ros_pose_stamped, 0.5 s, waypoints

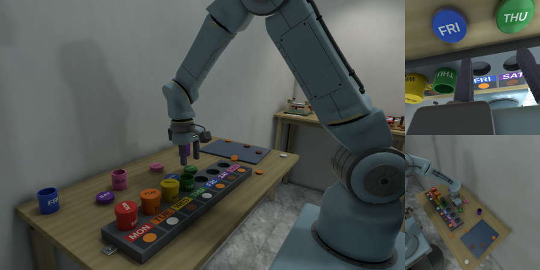R 492 56 67, -9 0 -100, 0 -100 0, 51. Base. Camera 73 586 343, 54 -79 -28, -82 -57 3
pose: {position: {x: 0.4915, y: 0.0563, z: 0.0665}, orientation: {x: 0.999, y: 0.001, z: -0.044, w: 0.002}}
gripper: {position: 0.0506}
base: {forward: 0.0000, left: 0.0000, turn_left: 0.000}

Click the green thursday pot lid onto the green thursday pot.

pose: {position: {x: 0.5108, y: 0.0219, z: 0.0566}, orientation: {x: 1.000, y: 0.001, z: 0.001, w: 0.003}}
